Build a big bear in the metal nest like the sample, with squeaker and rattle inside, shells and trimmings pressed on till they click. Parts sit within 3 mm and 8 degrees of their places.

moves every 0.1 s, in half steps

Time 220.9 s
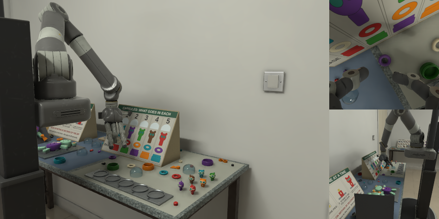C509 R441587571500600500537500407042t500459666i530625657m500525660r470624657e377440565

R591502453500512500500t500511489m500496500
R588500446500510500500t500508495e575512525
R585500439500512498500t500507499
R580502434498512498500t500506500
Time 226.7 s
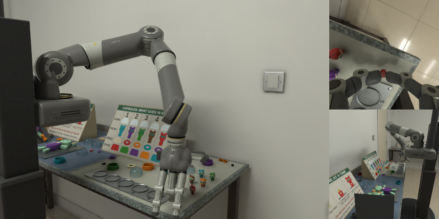C509 R511600457501600500470500405007t500483658i530616664m500513661r470616663e487469530

R500484500
R500490500
hold
hold
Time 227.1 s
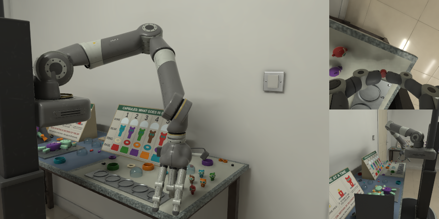C509 R511598457500600500470500405007t500483658i530616664m500513661r470616663e486467530

R500500500
hold
R495494503
R490486509500498500500i500499501m500497498r500499501
R478482521500496500500e482484523
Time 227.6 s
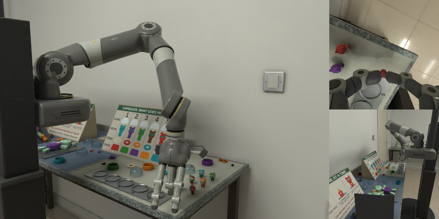C509 R510595458501600500471500404007t500483658i530616664m500513660r470616664e485465531

R462486534500494500500
R447490552500490500500
R432492566500486502500
R434494578500482502500
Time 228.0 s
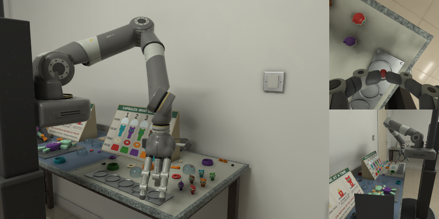C509 R497593471500600500479500402007t500483658i530615664m500513660r470616664e477459540

R450496589500480500500
R473498597500480500500
R491498604500480502500
R496498607500482502500
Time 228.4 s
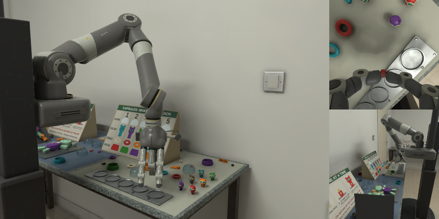C509 R492593490501600499493499400007t500483658i530615664m500513660r470616664e462453553

R494498605502484500500e426490556
R487498603502486500500e425492550
R478500604500488500500
R472500603500488500500
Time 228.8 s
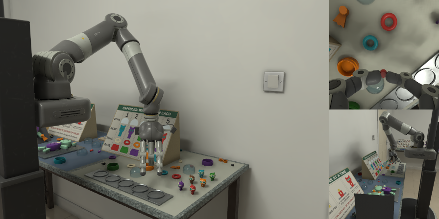C509 R488592516501600499505499400007t500483658i530615664m500513660r470615664e444451565

R467498602502488500500
R459498599502490500500
R452500593502492500500
R446500590502492500500
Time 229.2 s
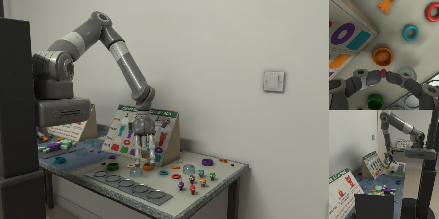C509 R478592538500600500513500401007t500483658i530615664m500513660r470615664e425448571

R441498587500490500500e411492513
R435498582500490500500e407494511
R428500579502492500500
R423500572502492500500
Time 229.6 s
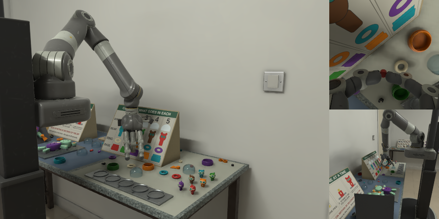C509 R462592556501600500519500402007t500483658i530615664m500513660r470615664e405446573

R420500568500492500500
R414498563500492500500
R411498556502492502500
R408500549502490502500e419492478
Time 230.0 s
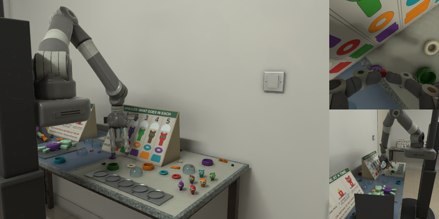C509 R443592570500600500526500403007t500483658i530615664m500513660r470615664e386443570

R405500545500490500500e416494472
R400500538500490500500e422492467
R397498531502490500500
R399498523502490500500
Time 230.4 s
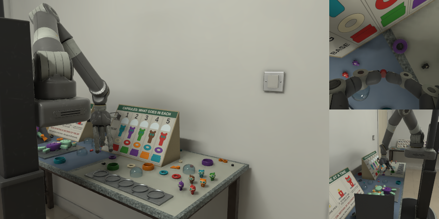C509 R420591578501600500533500406007t500483658i530615664m500513660r470615664e368442562

R396498517500488502500
R395498511500486502500
R396498503500484500500
R395498496500484500500
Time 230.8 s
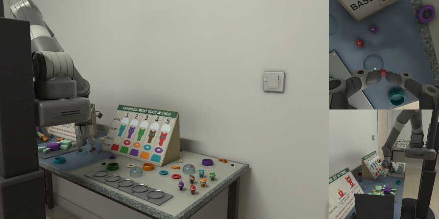C509 R397591579501600500543499410007t500483658i530615664m500513660r470615664e353439551

R394498492500482502500e445494442
R398498505500480502500
R404498528500480500500e470500464
R412498550500480500500e486502486
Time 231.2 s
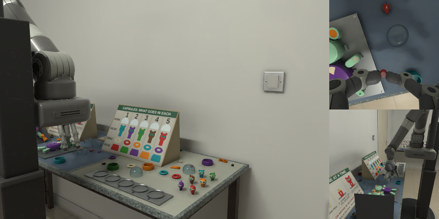C509 R374591583501600500556499417007t500483658i530615664m500513660r470615664e343439539

R418498565500482502500e495506503
R426500567502486502500e491516507
R437500558502488502500e483522503
R452500545500490500500e483522503
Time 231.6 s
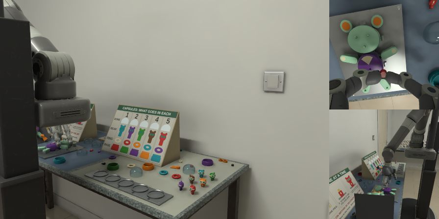C509 R360591595501600500564499424007t500483658i530615664m500513660r470615664e340442539

R464500534500494500500e487518504
R478506521502496502500e493514505
R490508509e497508506
R500508502e501504506
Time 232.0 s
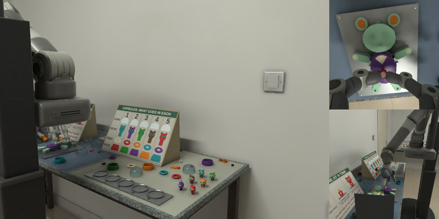C509 R354592600500600500567500426007t500483658i530615664m500513660r470615664e337446540

Re501502504
R500500500500500500500
hold
hold
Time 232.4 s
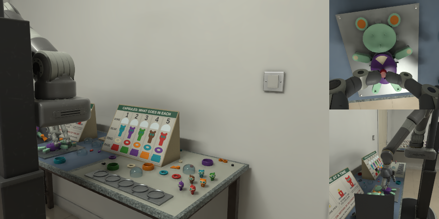C509 R354592600500600500567500426007t500483658i530615664m500513660r470615664e337446540

R500502500
hold
R500504500
R500504500
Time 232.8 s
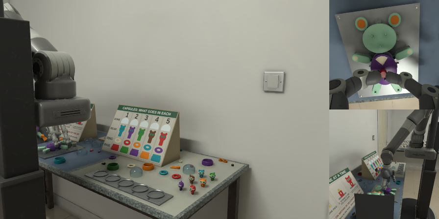C509 R354593600500600500567500426007t500483658i530615664m500513660r470615664e337446541

R500506500
R500508500
R500508500
R500506500
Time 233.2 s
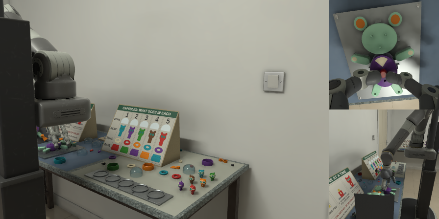C509 R354595600500600500567500426007t500483658i530615664m500513660r470615664e337448542

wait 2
Rt500501500m500498499
Rt500500501m500499500
Rt500498500m500502500
Rt500497500m500503500
Rt500495500m500505500
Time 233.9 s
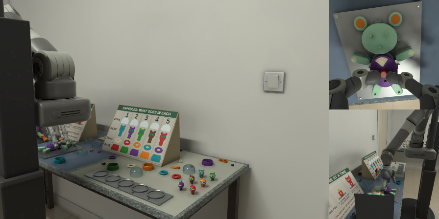C509 R354595600500600500567500426009t500482658i530615664m500514660r470615664e337448542

Rt500495500i500503498m500506500r500503498
Ri500506495r500506496
Ri500507495r500506495
Ri500506495r500505496
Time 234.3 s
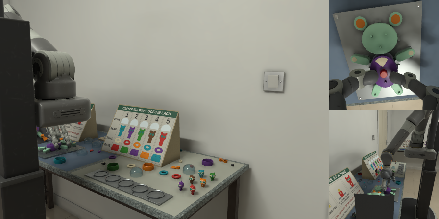C509 R354595600500600500567500426019t500477658i530619661m500520660r470621661e337448542

Rr500505496
R502496498
R500488498i500501499r500503497
R500486500t500506500m500495500
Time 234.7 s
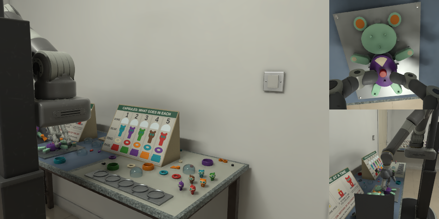C509 R354594600500600500567500426021t500476658i530624658m500520660r470624657e337447541

hold
Rm500495500
Rt500504500m500495500
Rt500503500m500495500
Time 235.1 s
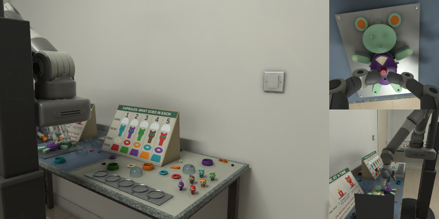C509 R354593600500600500567500426010t500482658i530624657m500515660r470625657e337446541

Rt500504500m500495500
Rt500504499m500495500
Rt500505499m500495500
Rt500504500
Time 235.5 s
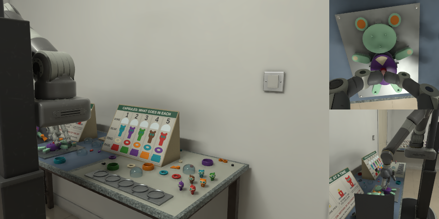C509 R354593600500600500567500426000t500486658i530624657m500509660r470625657e337446541

Rt500504500
R500502500t500500499m500498499r500499501
R500508500t500501498i500496503m500496498r500496504
R500516500t500501499i500494505r500494505
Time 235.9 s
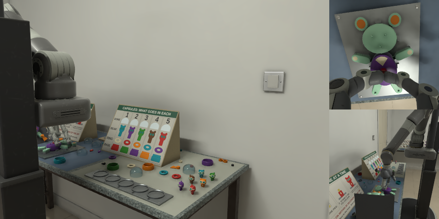C509 R354593600500600500567500426000t500488658i530624657m500508661r470624657e337447541

R500520500i500494505r500495504
R500528498i500496504
R500536498i500497502r500497502
R501538496r500497502
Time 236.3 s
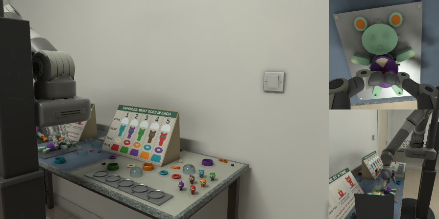C509 R354595601500600501567501426000t500488655i530617663m500508656r470618662e337448543

R501538496i500499500
Ri500499500r500499501
hold
hold
R501504496t500499503i500501500m500498504
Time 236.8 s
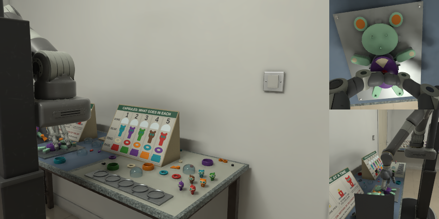C509 R354595600500600501567501426000t500488655i530615664m500507656r470616664e337448543

R503476494t500495504i500504498m500504505r500504497
R518460489t500490502i500507495m500512502r500507494
R540456478t500490501i500508494m500513501r500508493
R567468465m500510500
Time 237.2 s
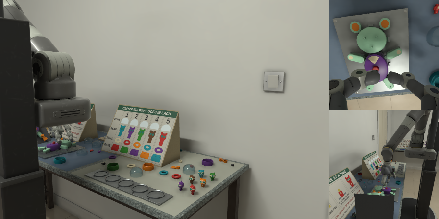C509 R361588597500600500567500426016t500479658i530624658m500518660r470623658e340442539

R587480456
R593486451i500501499
R595488451
R597490454
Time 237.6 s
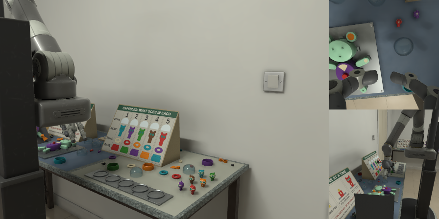C509 R382584586500600500567501426022t500476658i530623658m500522660r470624657e353432542

R598490458
R601490466
R604490475
R605492481e558494526
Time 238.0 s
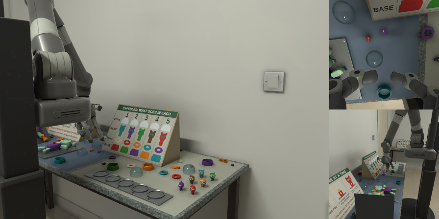C509 R404582580500600500567501426022t500476658i530623658m500522660r470624657e369426547

R606492485
R607492482
R605490477
R602490471
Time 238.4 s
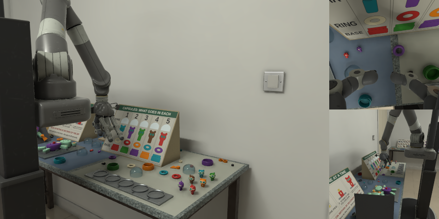C509 R428580575500600500567500426022t500476658i530623658m500522660r470624657e384425552

R601492464
R598492458498498498500
R595490453498496500500
R592490447500494500500
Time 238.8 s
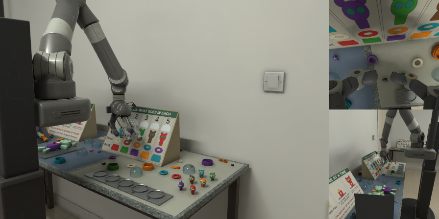C509 R447578567500600500568500427022t500476658i530623658m500522660r470624657e400423553

R589490440500494498500
R586488435500492498500
R584488437500492500500
R589488442498492500500e558504492
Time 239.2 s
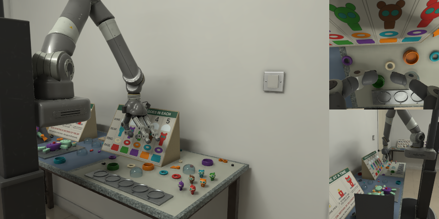C509 R470575552500600500573501432022t500476658i530623658m500522660r470624657e417421549

R594486449498490498500e554510495
R598486462500490498500
R603486469500492500500
R606486475498494500500
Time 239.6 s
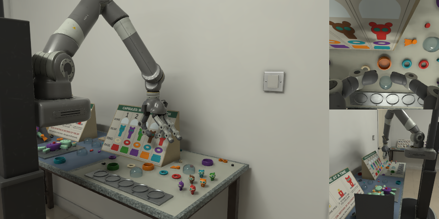C509 R492572543500600500578500437022t500476658i530623658m500522660r470625657e430424548

R605484481498496500500
R604484487
R605484491500500498500
R606490498
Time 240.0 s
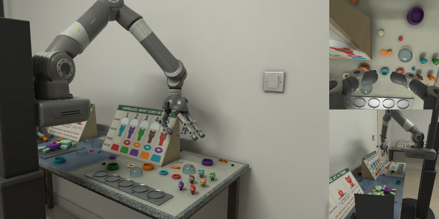C509 R516569541500600500579500439022t500476658i530623658m500522660r470625657e443431549

R601504505
R582540510
R561572510
R533580508
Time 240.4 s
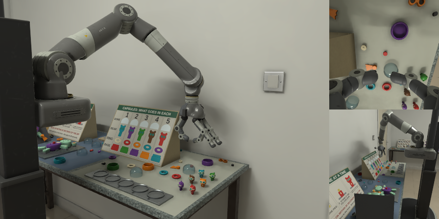C509 R532577542499600499579500439022t500476658i530623658m500522660r470625657e457444551

R514572502
R504558501e521538510
R500544502
R498528502
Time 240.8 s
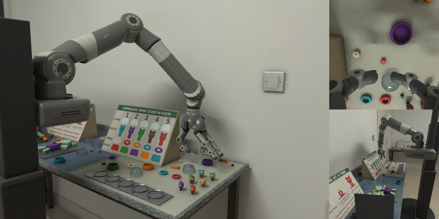C509 R534591543500600500579500439022t500476658i530623658m500522660r470625657e463453553

R498516500
hold
hold
hold
hold
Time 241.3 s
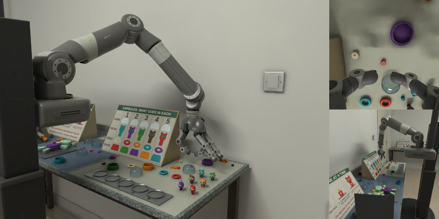C509 R534592543500600500579500438022t500476658i530623658m500522660r470625657e463454553

R500516502
R500532502
R500540502
R502542500
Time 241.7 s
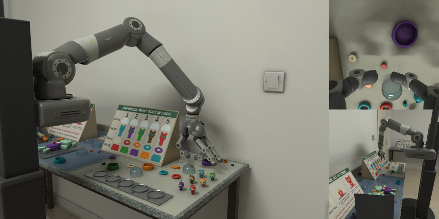C509 R534598543500600500579500439022t500476658i530623658m500522660r470625657e465458554

R500536500
R500528500
R500518500
R500510500
